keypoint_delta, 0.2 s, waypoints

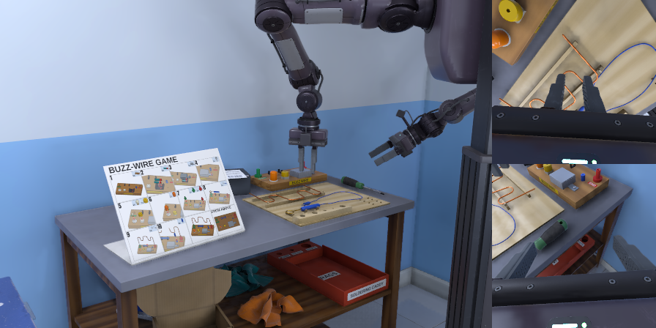R 439 371 1649, -84 54 7, 9 0 100, 110. L 190 370 1504, 0 100 0, 94 0 -33, 25. Base. Camera 459, 0 23 97, 100 0 0

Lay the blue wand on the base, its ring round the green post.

R500500500 L497510441496500490505500509 B500500500
